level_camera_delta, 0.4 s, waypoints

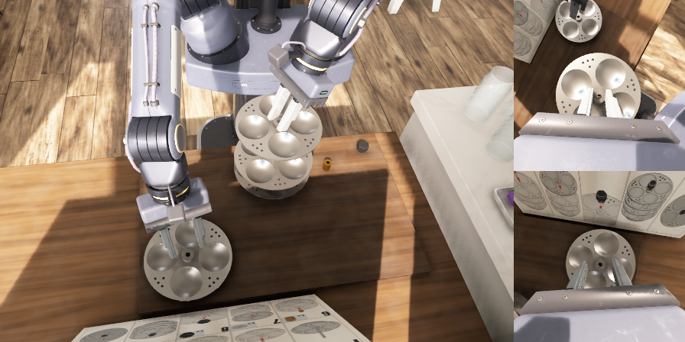R -91 672 295, 15 93 -35, -92 0 -40, 44. L 73 558 504, -31 93 -19, -53 0 85, 22. Base. Camera 754, 5 82 57, 100 -6 0

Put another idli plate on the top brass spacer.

R500500500 L499506499500500500492 B500500500
